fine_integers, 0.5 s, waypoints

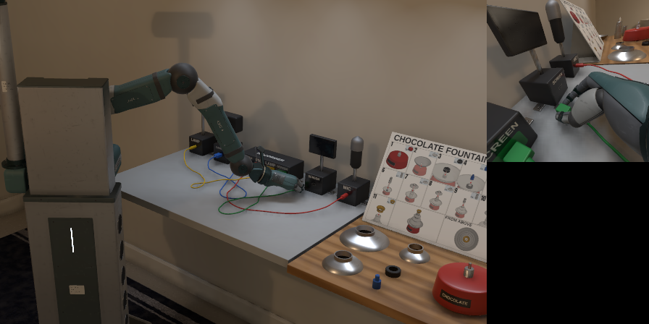R 206 -700 18, 62 -49 -60, -61 -80 3, 10, tips 16 28 124, 16 60 125, 7 44 68. Base. Camera -1898 -507 946, 93 0 -37, 0 -100 1
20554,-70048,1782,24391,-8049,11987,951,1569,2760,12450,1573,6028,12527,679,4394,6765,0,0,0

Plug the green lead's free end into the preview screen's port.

21226,-69753,1712,24454,-7954,12053,0,1592,3201,12372,1632,5611,12408,671,4389,6745,6,0,6
